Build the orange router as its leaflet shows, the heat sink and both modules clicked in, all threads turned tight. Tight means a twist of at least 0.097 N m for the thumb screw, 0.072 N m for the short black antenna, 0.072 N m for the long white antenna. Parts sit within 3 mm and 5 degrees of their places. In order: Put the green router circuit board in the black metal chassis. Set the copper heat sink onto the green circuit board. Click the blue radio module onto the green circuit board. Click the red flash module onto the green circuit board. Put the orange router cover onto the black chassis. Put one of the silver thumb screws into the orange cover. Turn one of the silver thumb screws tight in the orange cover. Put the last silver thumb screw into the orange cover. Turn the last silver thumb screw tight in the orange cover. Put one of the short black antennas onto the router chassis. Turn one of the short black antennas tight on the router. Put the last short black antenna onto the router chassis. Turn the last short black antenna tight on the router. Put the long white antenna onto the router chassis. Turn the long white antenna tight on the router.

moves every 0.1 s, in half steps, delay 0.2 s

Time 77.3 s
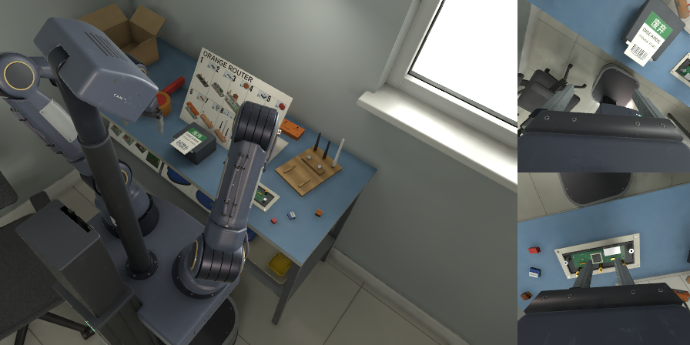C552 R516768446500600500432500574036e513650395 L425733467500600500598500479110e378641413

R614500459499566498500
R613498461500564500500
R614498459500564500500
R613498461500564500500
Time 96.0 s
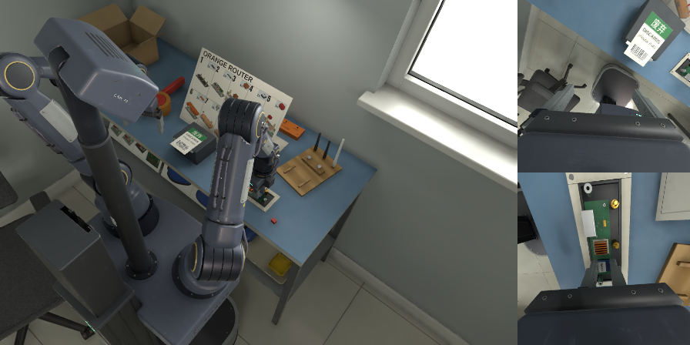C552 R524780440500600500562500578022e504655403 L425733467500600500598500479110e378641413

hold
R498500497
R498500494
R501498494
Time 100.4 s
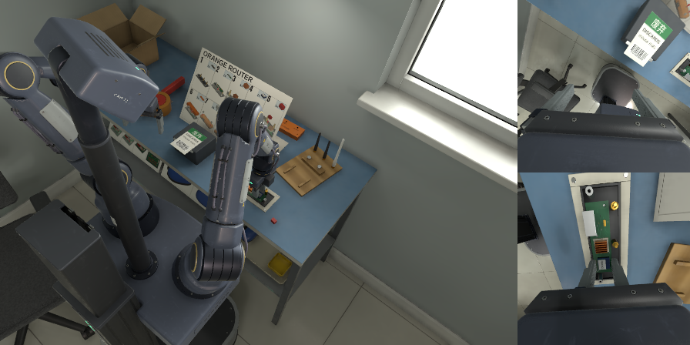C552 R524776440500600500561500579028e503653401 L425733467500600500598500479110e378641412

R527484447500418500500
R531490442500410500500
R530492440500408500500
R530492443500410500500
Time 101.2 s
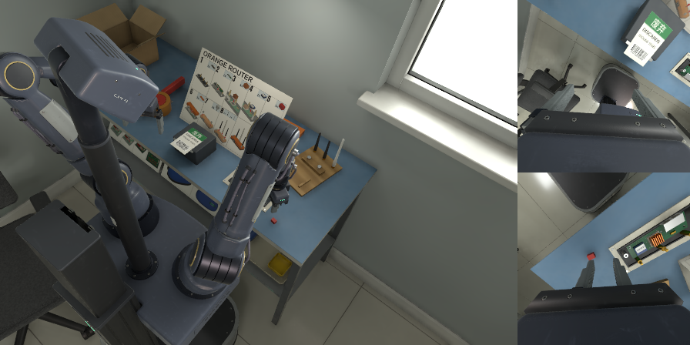C552 R535769420500600501456499590034e521644379 L425733467500600500598500479110e378641413

R504514488498484501500
R501510494
hold
R499500498
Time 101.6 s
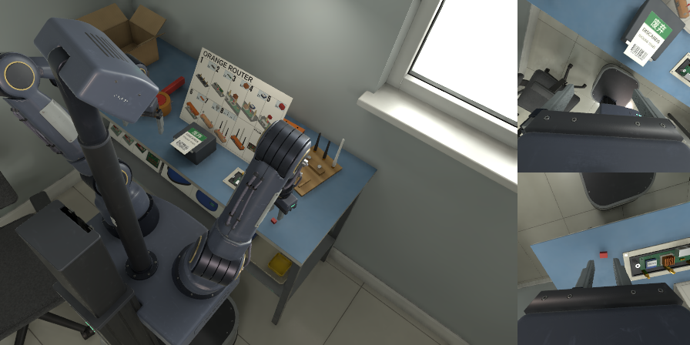C552 R537770414500600500432500573034e525645375 L425732467500600500598500479110e378641413

hold
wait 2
R499512498
R499526498
R499538498500502500500
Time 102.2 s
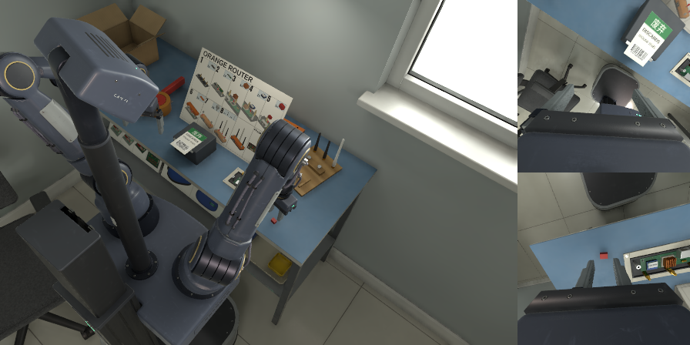C552 R537771414500600500432500573034e526645376 L425733467500600500598500479110e378641413

R499542498
R499536498
R499526498
hold
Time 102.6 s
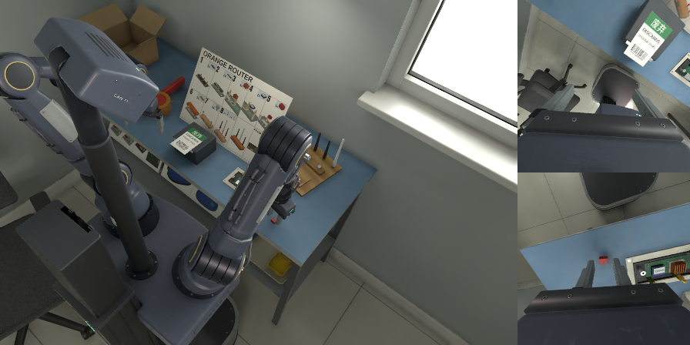C552 R537778414500600499433500574034e527649383 L425733467500600500598500479110e378641413

R499502498
hold
hold
R499500498502500499466
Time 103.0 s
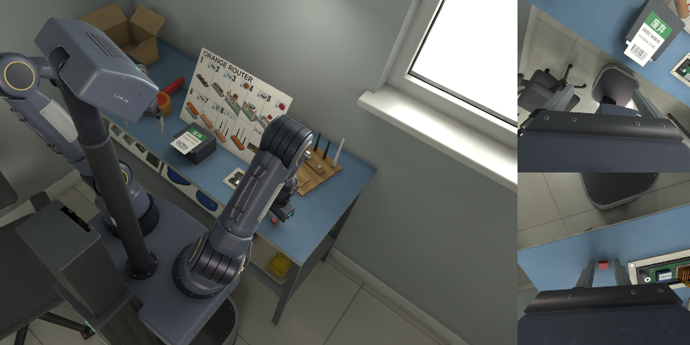C552 R537782414500600500433500574034e528651386 L425732467500600500598500479110e378641412

hold
R499498498500500500500
hold
hold
R501500497
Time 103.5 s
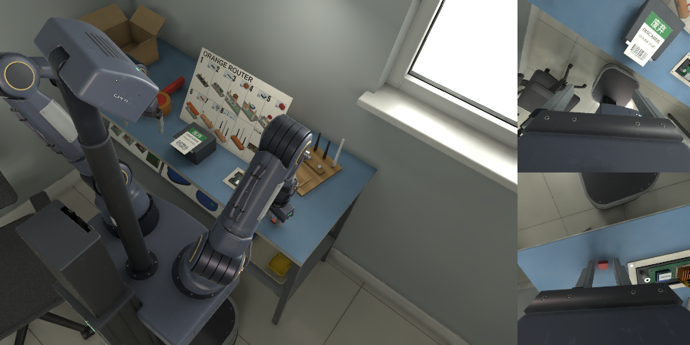C552 R537782414500600500433500574034e528651386 L425732467500600500598500479110e378641413

hold
hold
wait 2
R499486498
R498468501
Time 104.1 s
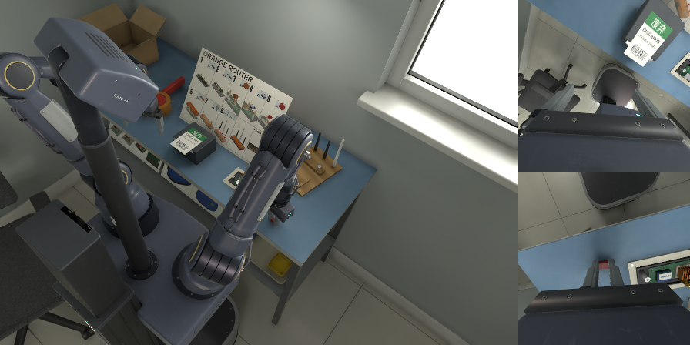C552 R537782414500600500433500574017e528651386 L425733467500600500598500479110e378641413

R489446512500498500500
R478436529500496500500
R459446558500494500500
R442464583500490500500
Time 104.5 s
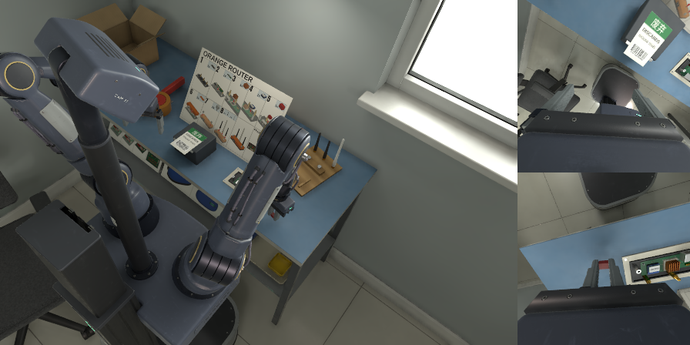C552 R536774416500600500432500573017e526647381 L425732466500600500598500479110e378641412

R432482594500488500500
R431492597500488500500
R434500593501488502500
R439508582503490501500
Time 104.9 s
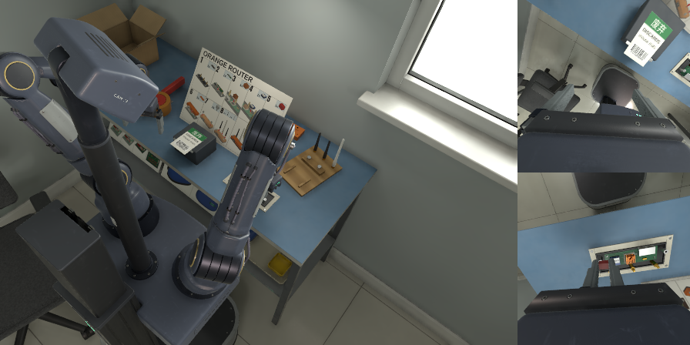C552 R523767434501600500427501568017e519646385 L425733467500600500598500479110e378641413

R455522563503492501500
R469534541500494500500
R484536523
R496530505
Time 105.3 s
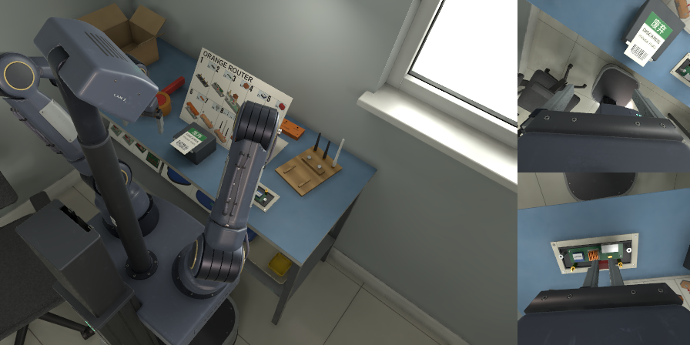C552 R512770451500600500422500563017e512652397 L425733467500600500598500479110e378641412

R501522497503500501500
R501516497
R501508497
hold
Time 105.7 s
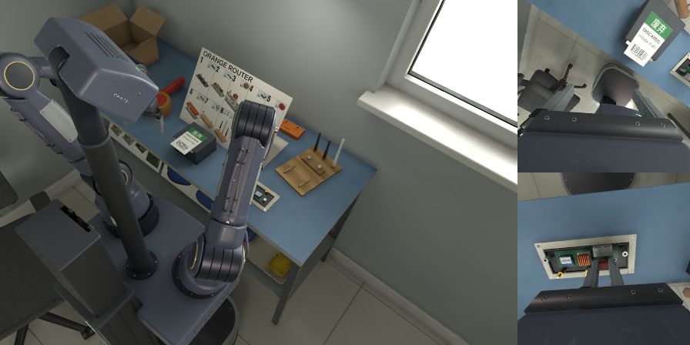C552 R511777453500600500422500562017e511656403 L425733467500600500598500479110e378641412

hold
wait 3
R501500497500498500500
R501504497
R501508497
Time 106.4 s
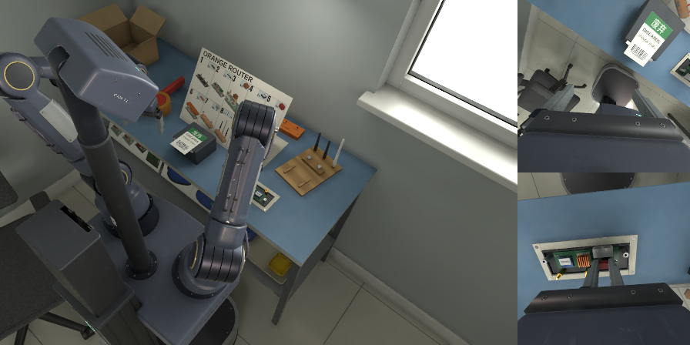C552 R511777452500600500422500562017e511657404 L425733467500600500598500479110e378641412

R501510497
R501510497
hold
hold
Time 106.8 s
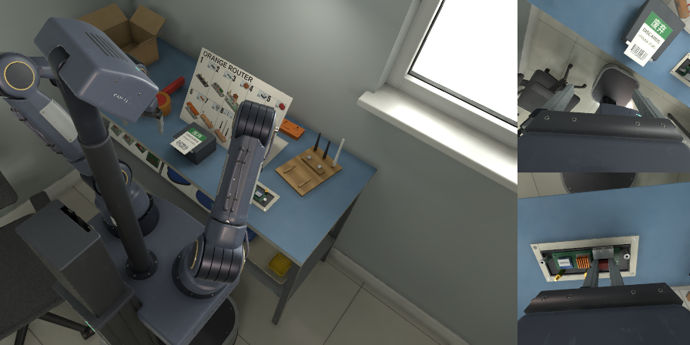C552 R511779452500600500421500561017e511658405 L425733467500600500598500479110e378641412

R500508500
R500512500
R501516497
R501520497
